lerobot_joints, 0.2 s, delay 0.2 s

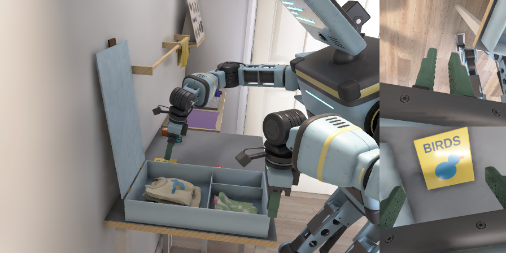R joints 106 42 -91 92 -107 78 64, 580 -249 82, 20 -4 -98, -21 -98 0, 110. L joints 120 65 -91 131 -86 91 -129, 375 270 179, 0 0 -100, -27 -96 0, 18. Torso joints 428. Base. Camera 663 890 648, -13 -92 -38, -99 12 4
{"right_j1.pos": 106.0, "right_j2.pos": 42.4, "right_j3.pos": -91.0, "right_j4.pos": 92.1, "right_j5.pos": -106.8, "right_j6.pos": 78.4, "right_j7.pos": 63.8, "right_grip.pos": 100, "left_j1.pos": 119.9, "left_j2.pos": 64.6, "left_j3.pos": -91.3, "left_j4.pos": 131.3, "left_j5.pos": -85.8, "left_j6.pos": 91.3, "left_j7.pos": -128.9, "left_grip.pos": 16, "t1.pos": 428.2, "forward.pos": 0.0, "left.pos": 0.0, "turn_left.pos": 0.0}

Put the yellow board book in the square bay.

{"right_j1.pos": 102.8, "right_j2.pos": 39.1, "right_j3.pos": -90.9, "right_j4.pos": 81.8, "right_j5.pos": -104.2, "right_j6.pos": 76.2, "right_j7.pos": 56.7, "right_grip.pos": 100, "left_j1.pos": 119.9, "left_j2.pos": 64.6, "left_j3.pos": -91.3, "left_j4.pos": 131.3, "left_j5.pos": -85.8, "left_j6.pos": 91.3, "left_j7.pos": -128.9, "left_grip.pos": 16, "t1.pos": 428.2, "forward.pos": -0.1, "left.pos": -0.2, "turn_left.pos": 0.0}
